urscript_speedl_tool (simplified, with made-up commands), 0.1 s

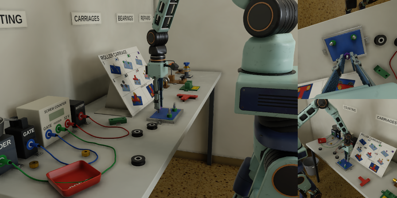R 33 349 1140, 0 100 0, -35 0 -94, 21. Base. Camera 1206, -1 28 96, 100 3 0

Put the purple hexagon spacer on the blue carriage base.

speedl(in_tool([0.001, 0.001, 0.047, 0.00, 0.00, 0.00]), a=5)
rq_move(231)
set_base([0.000, 0.000, 0.00])
